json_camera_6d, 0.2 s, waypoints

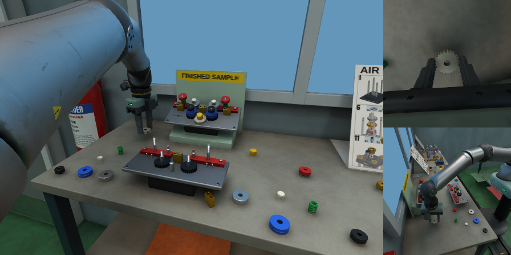R -169 2 775, 1 92 40, 50 -35 79, 39. Base. Camera 345, -1 -92 -39
{"arm": {"position": [-0.169, 0.002, 0.775], "rotation": [-0.865, -0.190, 0.464, 0.501, -0.348, 0.792], "gripper": 0.039}, "base": [0.000, 0.000, 0.000]}

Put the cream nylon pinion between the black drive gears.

{"arm": {"position": [-0.156, -0.014, 0.734], "rotation": [-0.878, -0.181, 0.443, 0.479, -0.352, 0.804], "gripper": 0.035}, "base": [0.000, 0.000, 0.000]}
